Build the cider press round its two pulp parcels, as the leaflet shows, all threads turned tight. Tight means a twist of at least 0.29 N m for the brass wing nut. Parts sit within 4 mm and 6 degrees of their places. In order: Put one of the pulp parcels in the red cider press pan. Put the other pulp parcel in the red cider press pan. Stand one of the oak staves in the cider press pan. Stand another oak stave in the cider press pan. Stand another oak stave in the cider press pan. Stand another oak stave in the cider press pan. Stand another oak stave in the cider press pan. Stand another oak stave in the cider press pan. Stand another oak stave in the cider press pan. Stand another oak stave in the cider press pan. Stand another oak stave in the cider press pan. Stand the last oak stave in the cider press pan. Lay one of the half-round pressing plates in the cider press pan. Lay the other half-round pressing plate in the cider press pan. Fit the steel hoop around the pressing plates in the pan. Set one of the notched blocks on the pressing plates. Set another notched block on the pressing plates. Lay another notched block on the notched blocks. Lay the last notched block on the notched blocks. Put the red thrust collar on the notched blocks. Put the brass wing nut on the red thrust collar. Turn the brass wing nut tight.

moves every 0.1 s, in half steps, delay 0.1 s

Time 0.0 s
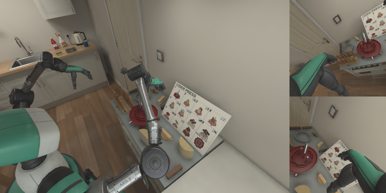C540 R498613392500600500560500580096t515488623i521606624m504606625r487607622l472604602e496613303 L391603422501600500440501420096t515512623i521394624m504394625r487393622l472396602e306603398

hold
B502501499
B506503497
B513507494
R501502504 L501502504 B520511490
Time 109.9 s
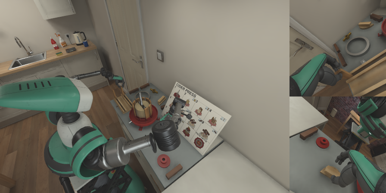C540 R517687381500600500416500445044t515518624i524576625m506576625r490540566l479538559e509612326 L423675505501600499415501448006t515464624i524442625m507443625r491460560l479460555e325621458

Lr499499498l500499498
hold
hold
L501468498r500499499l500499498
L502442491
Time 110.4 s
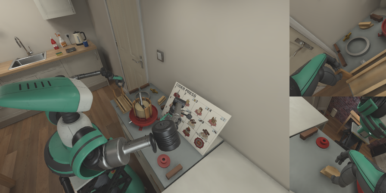C540 R517687381500600500416500445044t515518624i524576625m506576625r490540566l479538559e509612326 L423675505501600499415501448006t515464624i524442625m507443625r490460558l479459553e325621458

L516442456504494498500
L527468416505486497500t501481493r500499499
L538480388505484497500
L540480379505484497500e507484501
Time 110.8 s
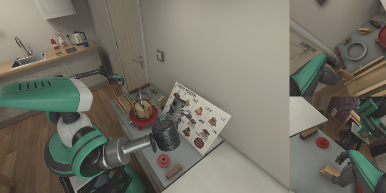C540 R517687381500600500416500445044t515518624i524576625m506576625r490540566l479538559e509612326 L426665494503600502418503443006t515464624i524442625m507443625r490458556l478458551e324620457

L541476378505486497500e522472508
L540474376504486498500e536460513
L540468376501486498500e552450516
L538466375500486500500
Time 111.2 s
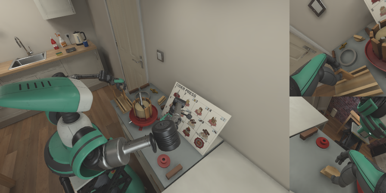C540 R517687381500600500416500445044t515518624i524576625m506576625r490540566l479538559e509612326 L434661473504600505423507437006t515464624i524442625m507443625r490458556l478458551e328616459

L539464378498488499500
L539464378498490499500e590428503
L539462378498490499500e599420492
L538462375500488500500e611416481
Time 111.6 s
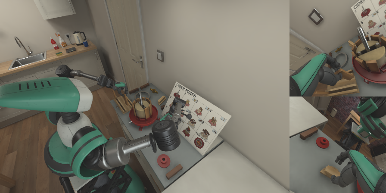C540 R517688381500600500416500445044t515518624i524576625m506576625r490540566l479538559e509612326 L442654446504600506429507430006t515464624i524442625m507443625r490458556l478458551e343603461

L540466373500488500500e619420468
L544474375503486497500e628424452
L548488376515490495500e642428429
L550506383529496491500e650436407
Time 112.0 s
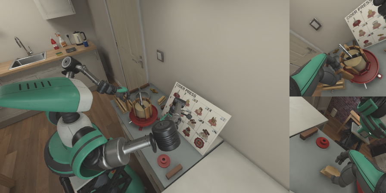C540 R517687381500600500416500445044t515518624i524576625m506576625r490540566l479538559e509612326 L450647422504600508436509424006t515464624i524442625m507443625r490458556l478458551e366587455

L543530419536500489500
L532548459534500487500
L518554494521500491500
L509546511508500497500
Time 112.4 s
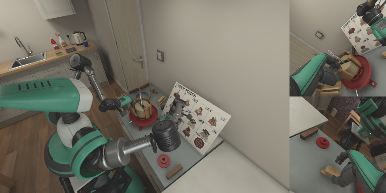C540 R517688381500600500416500445044t515518624i524576625m506576625r490540566l479538559e509612326 L459654409511594532438531428006t515464624i524442625m507443625r490458556l478458551e393578438

L504526511
hold
L498500499
hold
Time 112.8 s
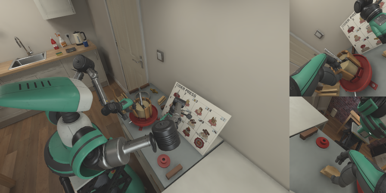C540 R517687381500600500416500445044t515518624i524576625m506576625r490540566l479538559e509612326 L460658410511594533439532428006t515464624i524442625m507443625r490458556l478458551e397580437

hold
hold
L500500500
L503502500501502498500
L506506500501504496500
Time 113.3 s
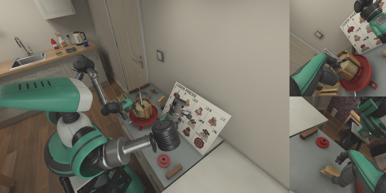C540 R517687381500600500416500445044t515518624i524576625m506576625r490540566l479538559e509612326 L460658410511594533439532428006t515464624i524442625m507443625r490458556l478458551e397580437

L503510500501504496500
L500512500
L500510497
L501506493
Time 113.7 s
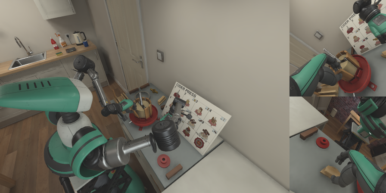C540 R517687381500600500416500445044t515518624i524576625m506576625r490540566l479538559e509612326 L460660410514593533438534429006t515464624i524442625m507443625r490458556l478458551e398580437

L501504490
L501502490
L499502492499502502500
L501498498496502502500e493496502
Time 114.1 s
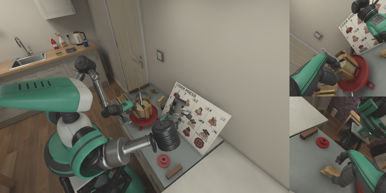C540 R517687381500600500416500445044t515518624i524576625m506576625r490540566l479538559e509612326 L461661409514593533438534429006t515464624i524442625m507443625r490458556l478458551e400581436

L503496508492502503500
L504494514489500504500
L504496514489500504500
L504498514489502504500
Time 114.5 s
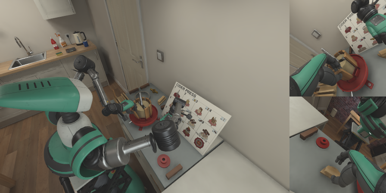C540 R517687381500600500416500445044t515518624i524576625m506576625r490540566l479538559e509612326 L461661409512595528437529429006t515464624i524442625m507443625r490458556l478458551e397581438

L504498514488502505500
L505498515488500505500
L504500514489500504500
L504502514490500502500
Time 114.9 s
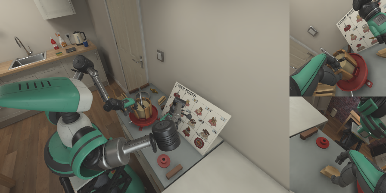C540 R517687381500600500416500445044t515518624i524576625m506576625r490540566l479538559e509612326 L462661412510597521435523427006t515464624i524442625m507443625r490458556l478458551e393583443

L504502514490500502500
L504500514490500502500
L502500513489502504500
L502502513489502504500
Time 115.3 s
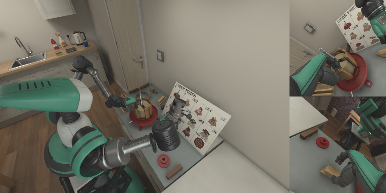C540 R517687381500600500416500445044t515518624i524576625m506576625r490540566l479538559e509612326 L463661414508599514435515426006t515464624i524442625m507443625r490458556l478458551e390585446

L502502513492500503500
L502504513492500503500
L504504511492500503500
L504506511493500502500
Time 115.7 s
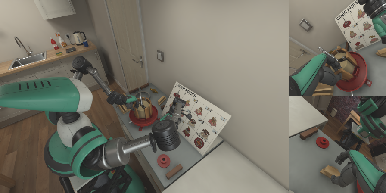C540 R517687381500600500416500445044t515518624i524576625m506576625r490540566l479538559e509612326 L463662416505600508434510425006t515464624i524442625m507443625r490458556l478458551e387587450

L502506513493500502500
L502506510493500502500
L500508506
L499510502
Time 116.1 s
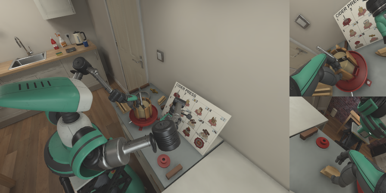C540 R517687381500600500416500445044t515518624i524576625m506576625r490540566l479538559e509612326 L464663419503600502434504425006t515464624i524442625m507443625r490458556l478458551e385589452

L498512499e505500497
L500512500e507500495
L500508500
hold
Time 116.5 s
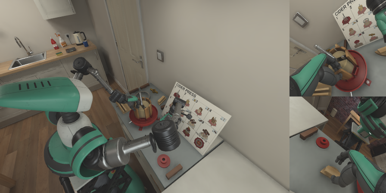C540 R517687381500600500416500445044t515518624i524576625m506576625r490540566l479538559e509612326 L464666419503600501434503425006t515464624i524442625m507443625r490458556l478458551e386589452

hold
Lt501484495i499507498m499509496r500499500
L500502500t500493498i500503499m499504498
Lt500501500i500499500m500499500r500501500
Lr500501500
